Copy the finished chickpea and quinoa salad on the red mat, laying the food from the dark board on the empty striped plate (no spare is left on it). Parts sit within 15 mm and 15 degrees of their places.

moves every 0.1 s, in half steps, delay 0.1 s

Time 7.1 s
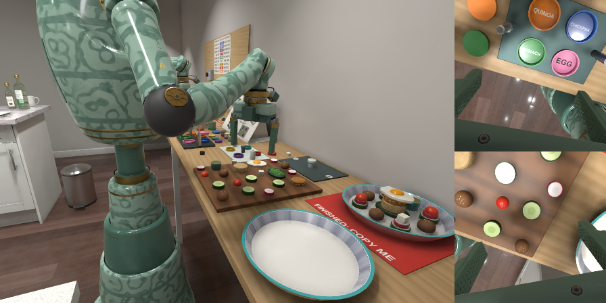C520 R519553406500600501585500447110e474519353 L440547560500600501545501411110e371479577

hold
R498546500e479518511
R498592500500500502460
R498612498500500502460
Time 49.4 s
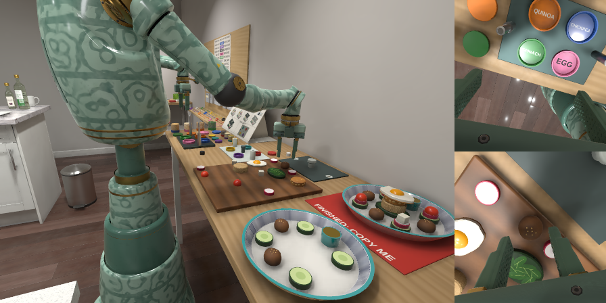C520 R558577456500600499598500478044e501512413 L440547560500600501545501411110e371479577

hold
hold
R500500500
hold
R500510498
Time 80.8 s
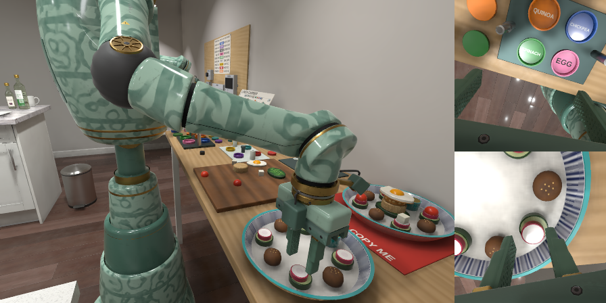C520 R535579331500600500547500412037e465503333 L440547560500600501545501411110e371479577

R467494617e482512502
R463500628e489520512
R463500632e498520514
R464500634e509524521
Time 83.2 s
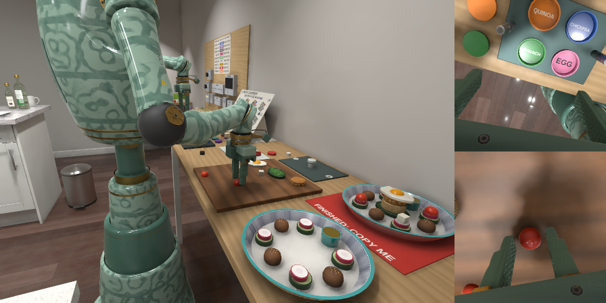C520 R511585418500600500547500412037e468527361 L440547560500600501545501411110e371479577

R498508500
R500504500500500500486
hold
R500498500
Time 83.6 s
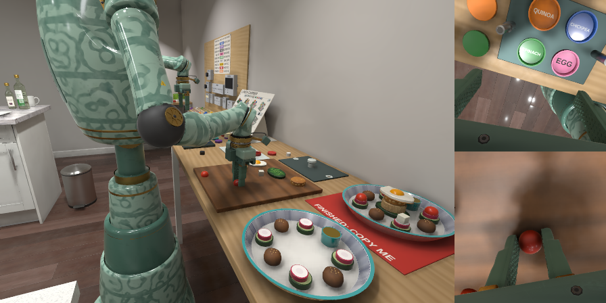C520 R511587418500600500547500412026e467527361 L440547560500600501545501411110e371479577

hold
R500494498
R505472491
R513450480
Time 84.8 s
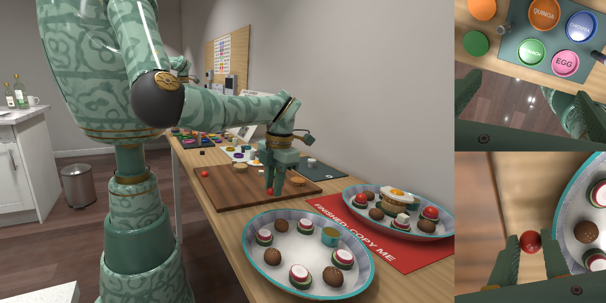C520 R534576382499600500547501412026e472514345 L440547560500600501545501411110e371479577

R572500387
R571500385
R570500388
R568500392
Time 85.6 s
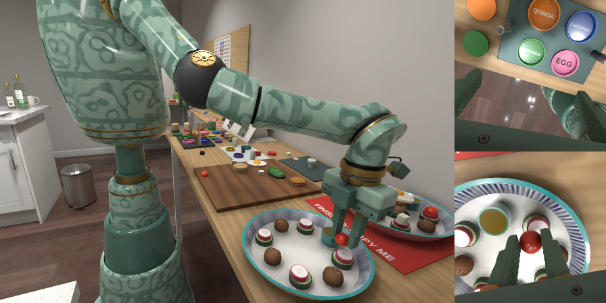C520 R560578340499600501547501412026e489506349 L440547560500600501545501411110e371479577

R502526498
R500520502
R500510502
R500504500
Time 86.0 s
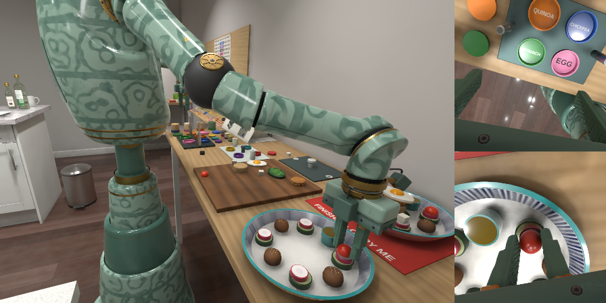C520 R560583340500600500547500412026e492506353 L440547560500600501545501411110e371479577

hold
hold
R500498500500500500510
R500498500500500500508
hold
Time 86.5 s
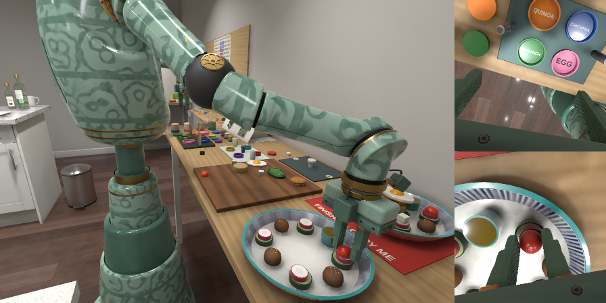C520 R560583339500600500547500412036e493506353 L440547560500600501545501411110e371479577

R498500500
R498496500
R500474500
R500450500
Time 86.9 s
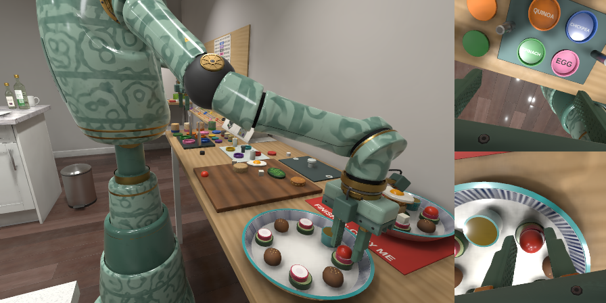C520 R560583340500600500547500412034e492506353 L440547560500600501545501411110e371479577

R493448507
R482460519
R456478548
R430492580502500500503
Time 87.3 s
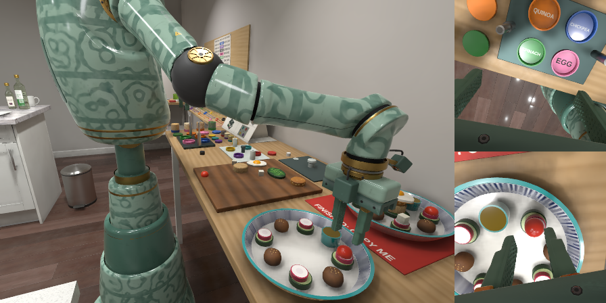C520 R559573341500600500547500412034e488505347 L440547560500600501545501411110e371479577

R413500603e429516465
R408500609e440514476
R404500612e451512484
R406500612e463512493
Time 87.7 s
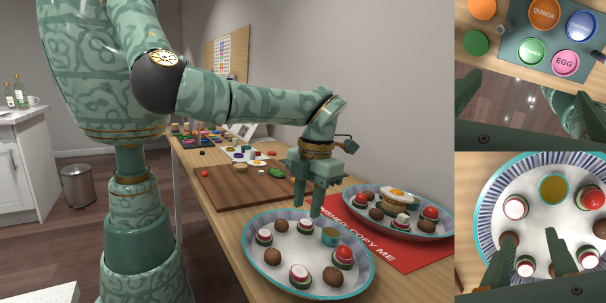C520 R543572361501600499547499412037e474507339 L440547560500600501545501411110e371479577

R406500612e472516502
R404500614e479522509
R404500614e484528518
R406500612e488536530
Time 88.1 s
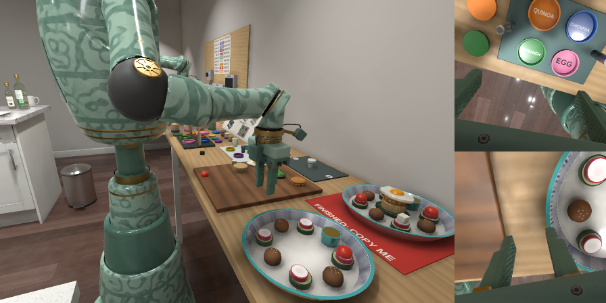C520 R523572384501600500547499412037e467510339 L440547560500600501545501411110e371479577

R406500614e489544542
R405498616e491550554
R408498613e490554564
R408500611e486558575
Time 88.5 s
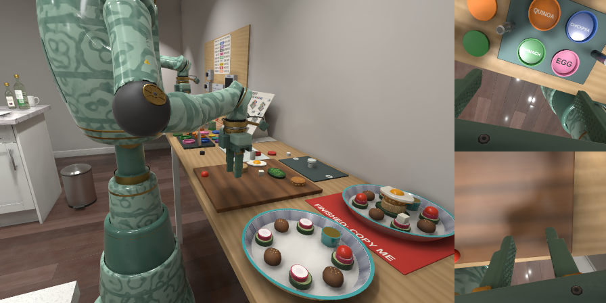C520 R504572408501600500547499412037e464519347 L440547560500600501545501411110e371479577

R413504605e478556580
R422510593e472548578
R444516566
R469518537
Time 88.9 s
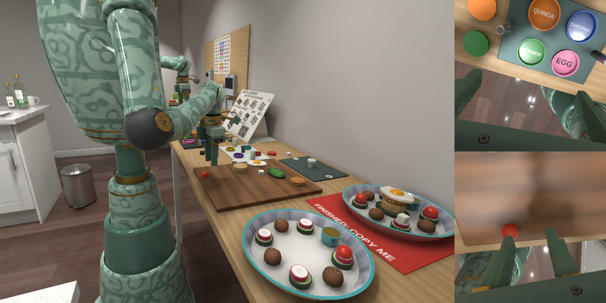C520 R486574429501600500547499412037e460530363 L440547560500600501545501411110e371479577

R488512514
hold
R498500500
hold
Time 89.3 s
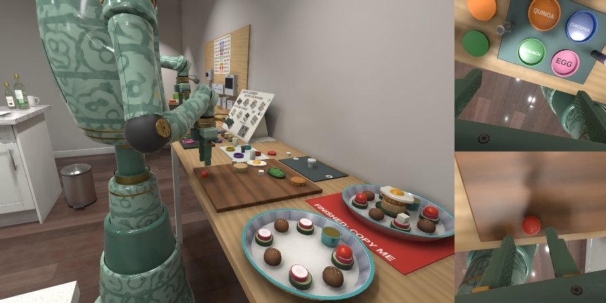C520 R482576434500600500547500412037e458532367 L440547560500600501545501411110e371479577

R500502500
R502520500
R502540498500500502500
R502544498
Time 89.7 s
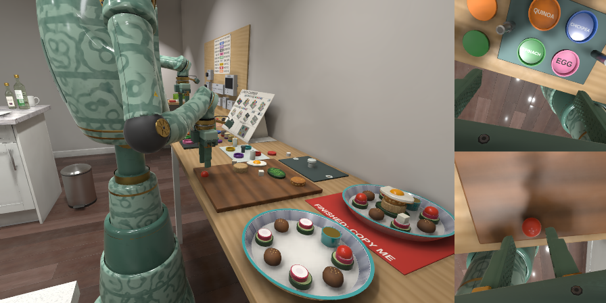C520 R482579434500600500547500412037e458532367 L440547560500600501545501411110e371479577

R500538500500500500500
R500526500
R498516500
hold
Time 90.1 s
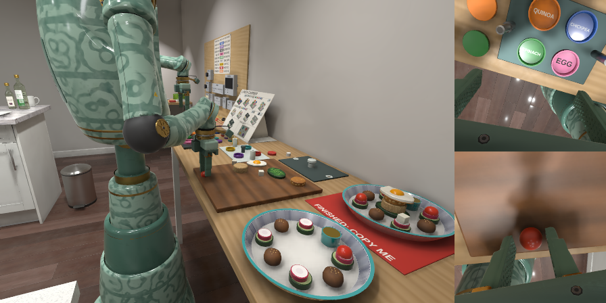C520 R482586434500600500547500412037e458532366 L440547560500600501545501411110e371479577

R500502498500500500486
hold
R500500500
hold
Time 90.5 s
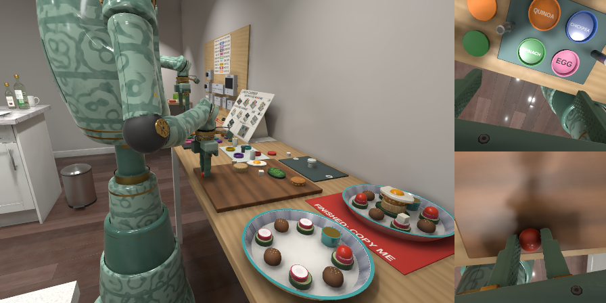C520 R482587434500600500547500412025e458532366 L440547560500600501545501411110e371479577

R500494500
R505462491
R511430476500502500500
R531424443500504500500
R548432407500506500500
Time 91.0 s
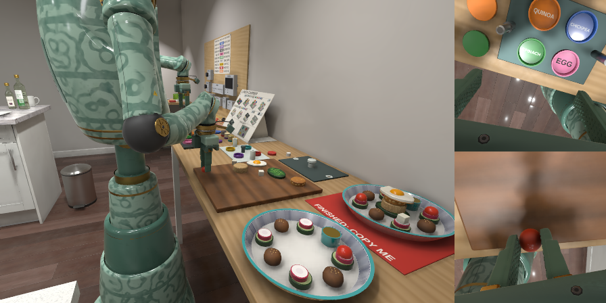C520 R483580432500600500547500412025e458531365 L440547560500600501545501411110e371479577

R559452385500508502500
R566468374498508502500e513422399
R566486374498508500500e496424412
R564496374498508500500e486426423
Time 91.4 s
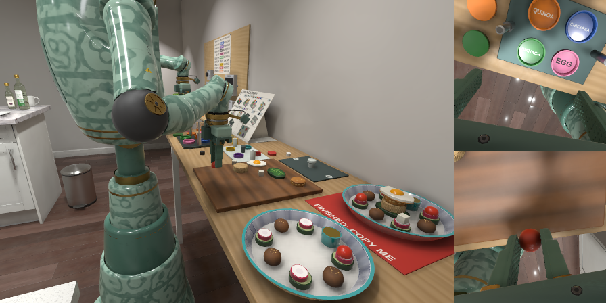C520 R495569410499600501542501409025e462519346 L440547560500600501545501411110e371479577

R566500374498508498500e481434436
R566500376500506498500e478448455
R566504374500506500500e478464469
R564512376498508500500e483478482
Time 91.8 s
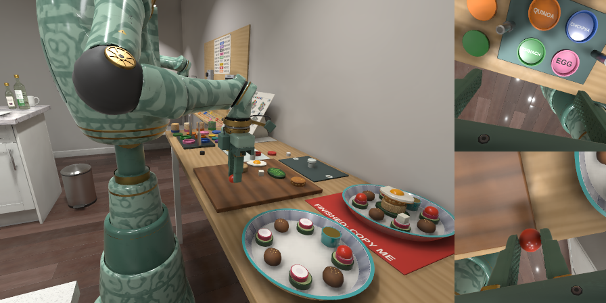C520 R508568384499600501537501407025e458505332 L440547560500600501545501411110e371479577

R559528383498508498500e491496495
R553542398498506498500e499510506
R537552426498504498500e502522516
R521552459498504498500e503528520
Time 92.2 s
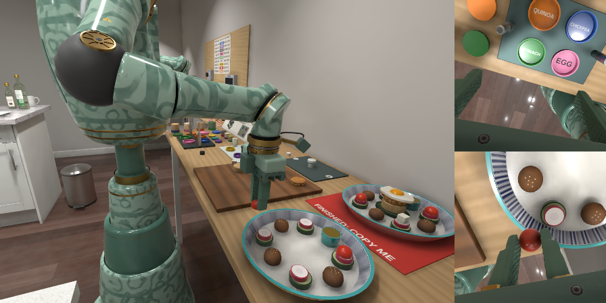C520 R521573360499600501533501406025e457503330 L440547560500600501545501411110e371479577

R506544485
R500532498
R498518502
hold
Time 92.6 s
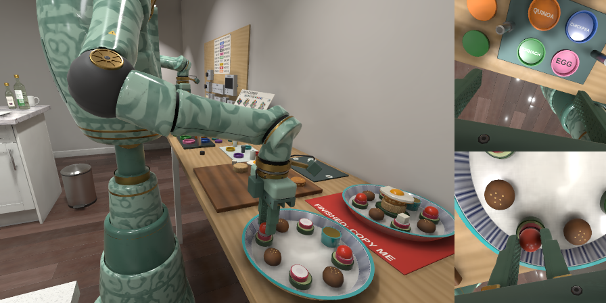C520 R524582355500600500531500405025e457508334 L440547560500600501545501411110e371479577

hold
R500500502500500500509
hold
R500500500
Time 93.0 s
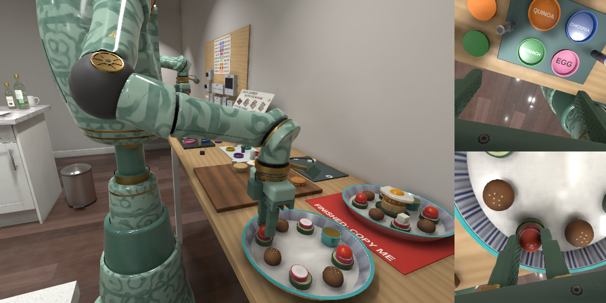C520 R524583355500600500531500405025e457508334 L440547560500600501545501411110e371479577

hold
R498494500
R500470500
R501444504
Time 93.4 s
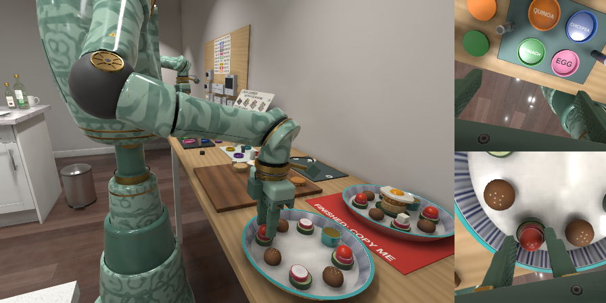C520 R524582355500600500531500405034e457508334 L440547560500600501545501411110e371479577

R504440530500504502500
R507452564500508502497
R512470601500512500500e547506518
R513486629500514500500e558528539
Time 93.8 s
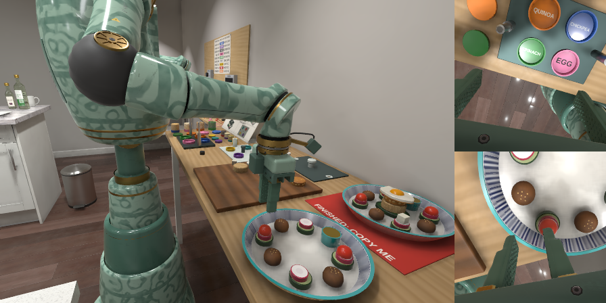C520 R525571364500600500527500404031e460503331 L440547560500600501545501411110e371479577

R515494639500514500500e564542556
R515498643502514500497e564552572
R516498645502514500500e558556587
R515498643502514500500e554554598
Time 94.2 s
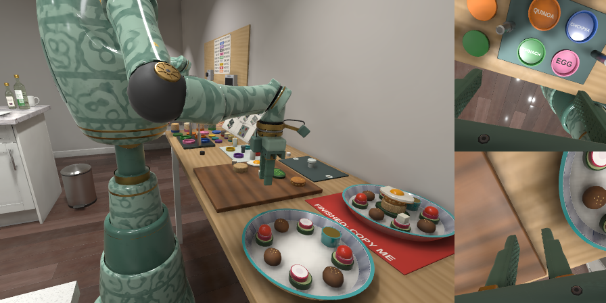C520 R528570393500600499517499401028e473510342 L440547560500600501545501411110e371479577

R515498641502514500500e551548606
R513502642502514500500e545542613
R512512634502514500500e534534615
R512522617500514500500
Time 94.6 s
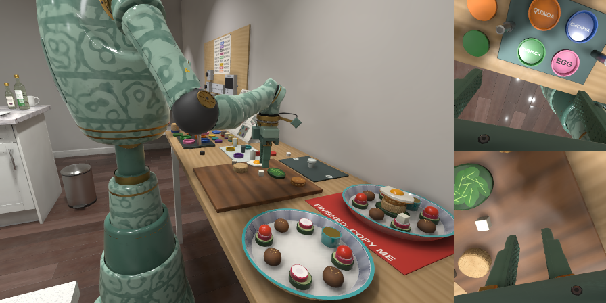C520 R531571422499600500506500400028e484521364 L440547560500600501545501411110e371479577

R507528582500510500500
R502526544502506498500
R500518516
hold
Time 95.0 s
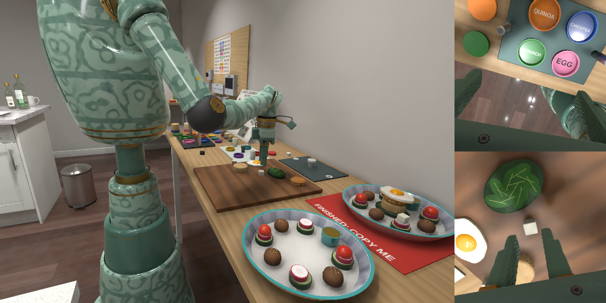C520 R533576438499600500499500400028e487525381 L440547560500600501545501411110e371479577

hold
hold
R501518496
R501538494
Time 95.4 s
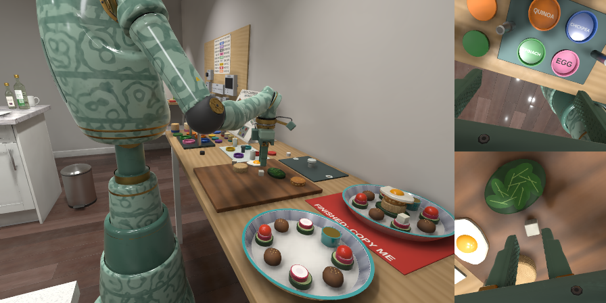C520 R533577438500600500499500400028e487525382 L440547560500600501545501411110e371479577

R499544496
R500536498
R500524498
R498514500
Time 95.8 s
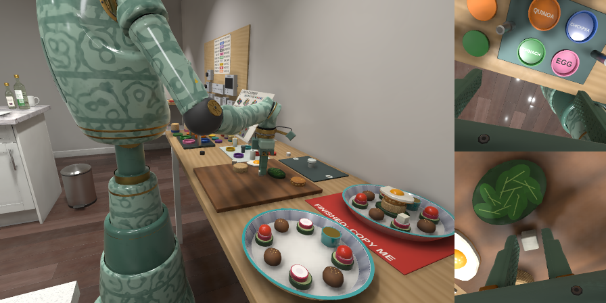C520 R533585437500600500499500400028e486526383 L440547560500600501545501411110e371479577

R498508500
R500502500500500500485
hold
hold
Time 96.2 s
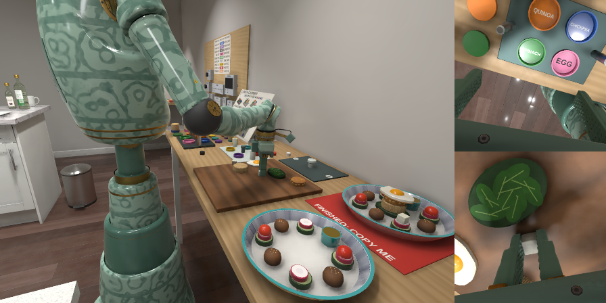C520 R533587437500600500499500400017e485526383 L440547560500600501545501411110e371479577

hold
R500496498500500500496
R499472490
R500450474500496500500
R501446433500492500500
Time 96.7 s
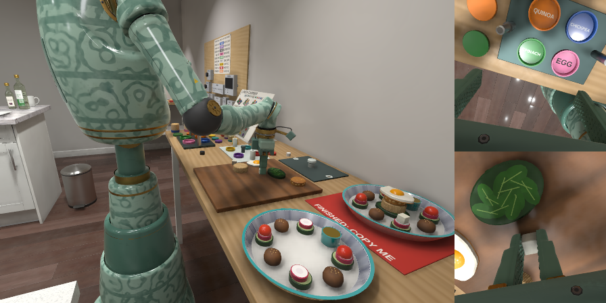C520 R533583436500600500500500400017e485526382 L440547560500600501545501411110e371479577

R503460391500488500500
R502478365500486502500
R503492356500486502500e472462395
R504498352498486502500e464458400
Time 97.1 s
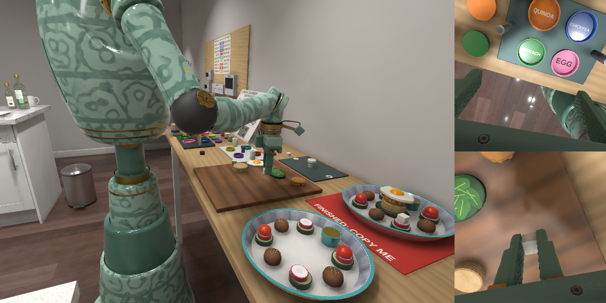C520 R534576413500600501509501400017e484521364 L440547560500600501545501411110e371479577

R502500352498486500500e463452408
R502500352498486500500e464446414
R503500354500486500500e464446426
R504500352500486500500e465448436
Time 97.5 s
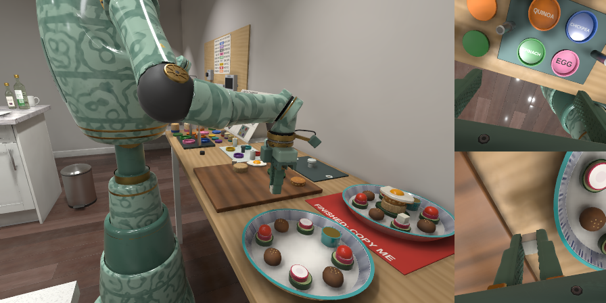C520 R534576382500600500519500402017e476511344 L440547560500600501545501411110e371479577

R502500352498486500500e467452448
R503500354498486500500e470460460
R503500356498486498500e474470471
R502506365498486498500e481484482
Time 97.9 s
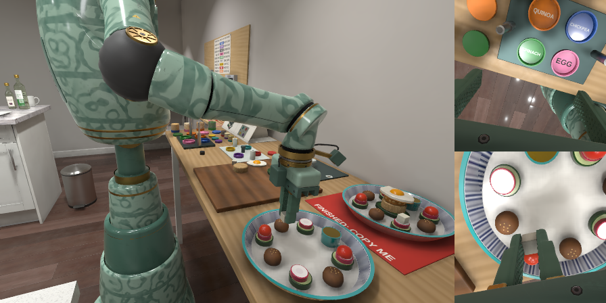C520 R535576352500600501529501404017e469501333 L440547560500600501545501411110e371479577

R502512379498486500500
R501522415498490500500
R500528456498494500500
R500526484498496500500
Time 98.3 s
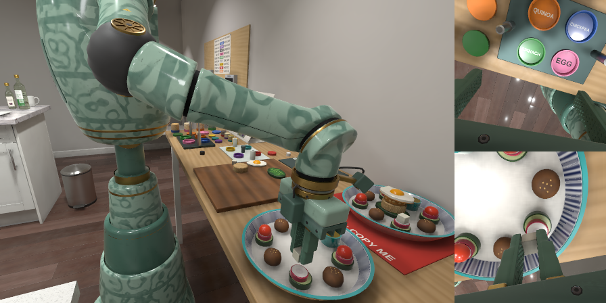C520 R535579330500600501537501407017e467499331 L440547560500600501545501411110e371479577

R499520496
hold
R498504502
hold
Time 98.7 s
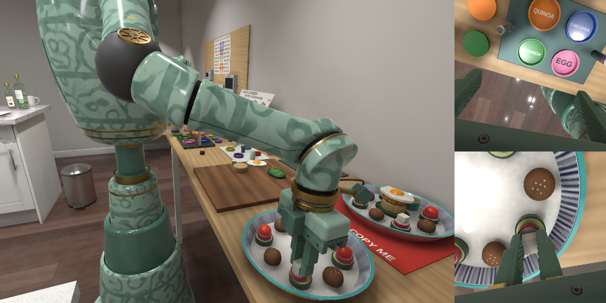C520 R535582329500600500538500408017e468501332 L440547560500600501545501411110e371479577

hold
R500500500500500500510
R500500500500500500507
hold
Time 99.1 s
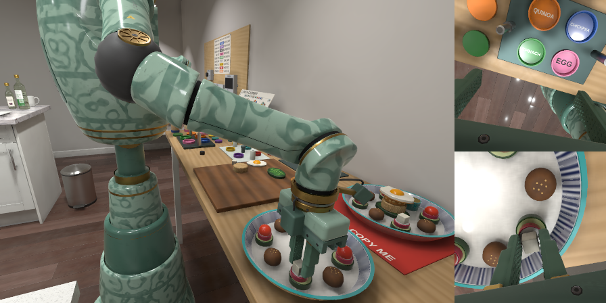C520 R535582329500600500538500408027e468501332 L440547560500600501545501411110e371479577

hold
R500496500
R500474500
R500452500
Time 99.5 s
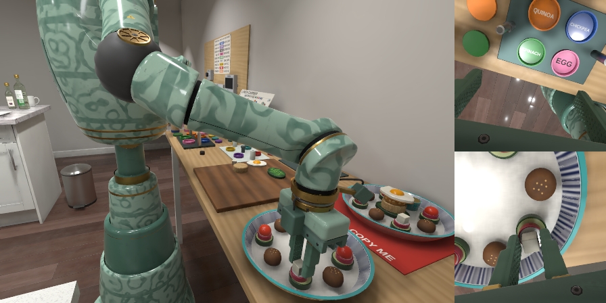C520 R535582329500600500538500408024e468501332 L440547560500600501545501411110e371479577

R497452508502496500500
R495464523502492500500
R488480562500484500500
R480492604500476500503
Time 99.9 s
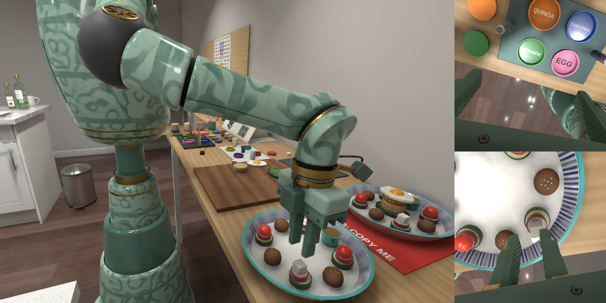C520 R535573332500600500542500409024e466496329 L440547560500600501545501411110e371479577

R473498629500472500500e499510504
R472500639502470500500e508516511
R473500641502468500500e521522519
R473500641502468502500e528528527
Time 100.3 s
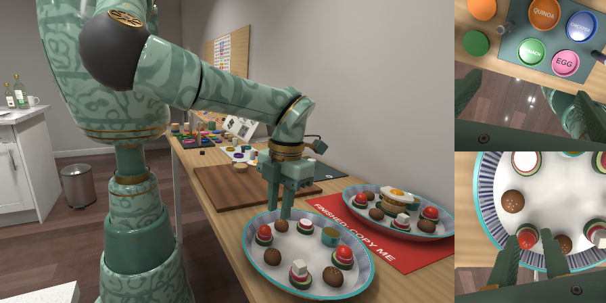C520 R529573359501600500560499420027e465497329 L440547560500600501545501411110e371479577

R473498643502470502500e531540538
R473498643502470500500e533550550
R473498643502470500500e533558562
R473498641502470500500e534562574
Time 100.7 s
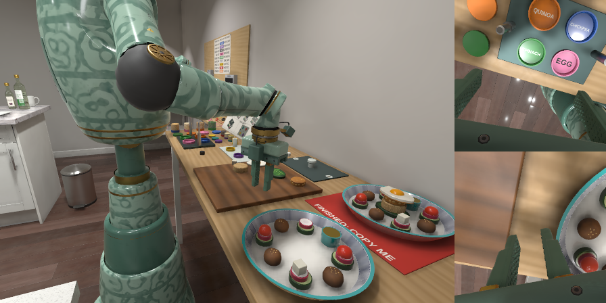C520 R523573389500600500576500435027e472505337 L440547560500600501545501411110e371479577

R473498641502470500500e534562584
R471498641502468500500e531560595
R472498639500470500500e530552603
R472498639500470500500e527544609
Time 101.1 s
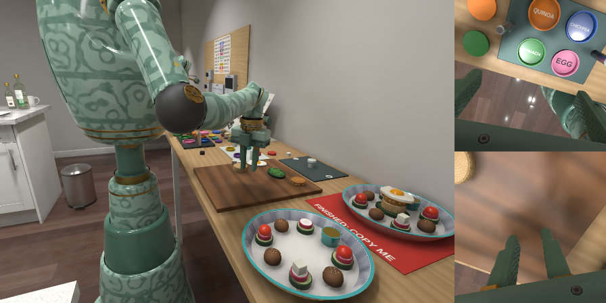C520 R518573418500600500589500454027e479518354 L440547560500600501545501411110e371479577

R471498641502470500500e524538616
R470500639502470500500e518530619
R473506631502470500500e512522615
R475510616502472500500
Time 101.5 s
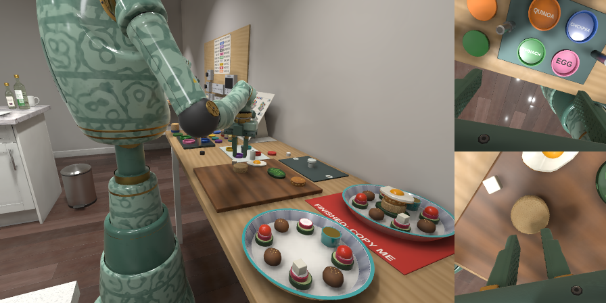C520 R512573448500600500597500474027e484526378 L440547560500600501545501411110e371479577

R482516579500478500500
R490518544502486500500
R496512517502494500500
R498504502
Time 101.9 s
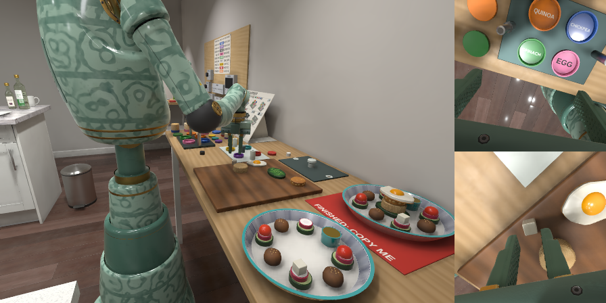C520 R509576463500600500599500488027e485528395 L440547560500600501545501411110e371479577

hold
hold
R500518498
R500538498
R500542498
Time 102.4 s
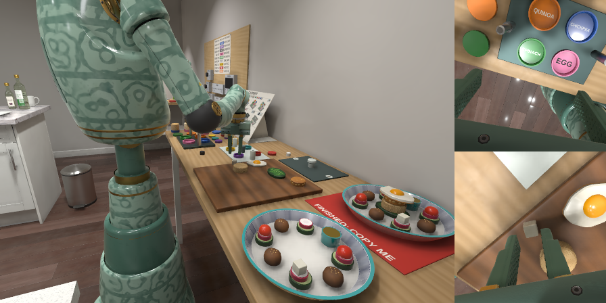C520 R509578463500600500599500488027e484528395 L440547560500600501545501411110e371479577

R500534498
R500524498
R500514500
R500506500
